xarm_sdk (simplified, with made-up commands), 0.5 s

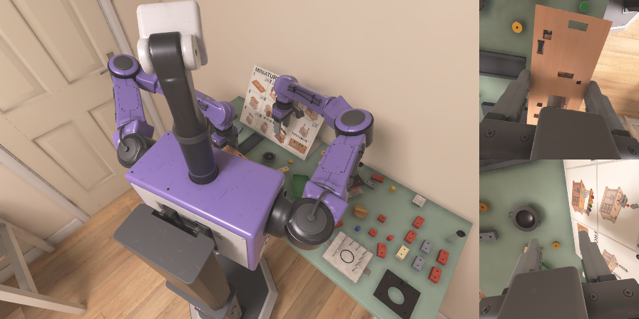R 560 -15 139, 0 0 -100, 96 -28 0, 51. L 341 135 131, 0 -1 -100, -95 30 0, 73. Base. Camera -178 -234 865, 54 32 -78, 46 -89 -5
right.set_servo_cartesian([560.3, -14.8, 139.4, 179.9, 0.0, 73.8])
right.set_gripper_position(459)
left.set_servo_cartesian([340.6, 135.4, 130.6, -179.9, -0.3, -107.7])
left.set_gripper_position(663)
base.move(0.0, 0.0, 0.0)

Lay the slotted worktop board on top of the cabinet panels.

right.set_servo_cartesian([560.5, -14.9, 139.2, 179.9, 0.0, 73.8])
left.set_servo_cartesian([351.6, 179.0, 102.7, -179.8, 0.1, -106.4])
left.set_gripper_position(572)
